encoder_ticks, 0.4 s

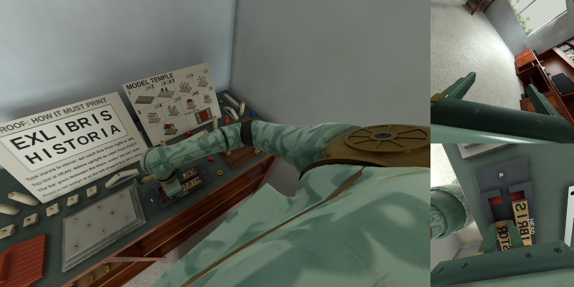R joints 58 22 -80 104 93 -114 32, 378 -54 837, -1 0 -100, 99 -11 -1, 25. L joints -8 -1 17 53 13 -133 66, -32 376 626, -91 34 -25, 10 75 65, 110. Torso joints 351. Base. Head -38 51. Camera 121 -47 1381, 49 -39 -78, -62 -79 0
2706,2297,1137,3232,3102,751,2414,25,1956,2041,2237,2647,2197,534,2798,110,351,0,0,2048,1616,2630

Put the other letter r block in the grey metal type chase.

2696,2302,1135,3236,3086,759,2410,16,1956,2041,2237,2648,2197,534,2799,110,351,0,0,2048,1616,2630
